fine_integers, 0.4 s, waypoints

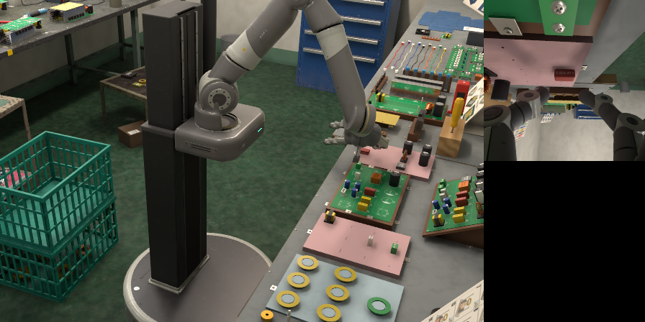R 489 241 61, -3 76 -65, -100 -2 2, 41, tips 0 -33 176, 30 125 157, 0 30 178, -30 122 159. Base. Camera 777 -1397 881, -36 79 -49, 90 43 3
48943,24127,6065,-17261,16990,8167,4051,0,-3340,17618,3034,12457,15667,0,3041,17775,-3034,12246,15904,0,0,0

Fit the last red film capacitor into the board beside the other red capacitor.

48867,24190,3546,-17193,17044,8165,4055,0,-3400,17611,3034,12426,15698,0,3081,17781,-3034,12531,15625,2,0,-1
